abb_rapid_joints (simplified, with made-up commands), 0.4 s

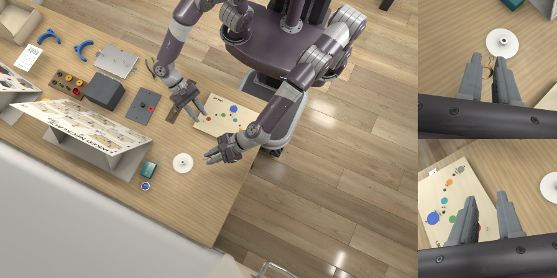R joints 20 6 39 96 -117 -59 -132, 455 -152 930, 28 71 -65, 93 -38 0, 27. L joints -15 2 84 32 -123 -29 -76, 581 -50 911, 51 -57 -65, -74 -67 0, 18. Torso joints 595. Base. Camera 831 143 2109, -25 -18 -95, -44 90 -5
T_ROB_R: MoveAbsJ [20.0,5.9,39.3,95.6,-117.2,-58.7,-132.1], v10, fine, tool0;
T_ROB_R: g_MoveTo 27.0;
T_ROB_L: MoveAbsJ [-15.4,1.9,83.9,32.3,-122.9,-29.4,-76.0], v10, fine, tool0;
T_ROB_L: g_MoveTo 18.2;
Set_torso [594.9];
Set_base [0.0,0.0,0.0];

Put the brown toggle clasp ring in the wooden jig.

T_ROB_L: MoveAbsJ [-10.1,5.8,83.1,27.4,-121.9,-47.5,-90.1], v80, fine, tool0;
T_ROB_L: g_MoveTo 0.0;
Set_base [0.1,0.1,0.0];
